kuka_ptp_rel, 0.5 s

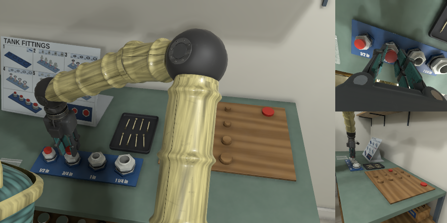R joints 133 6 58 106 -50 -59 76, 598 164 87, 0 0 -100, -1 -100 0, 29. Torso joints 507. Base. Camera -39 -262 869, 73 11 -67, 14 -99 -1

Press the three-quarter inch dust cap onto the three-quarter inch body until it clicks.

PTP_REL {A1 -0.35, A2 -0.50, A3 -0.61, A4 0.25, A5 -0.36, A6 1.02, A7 0.32}
GRIP(20.4)
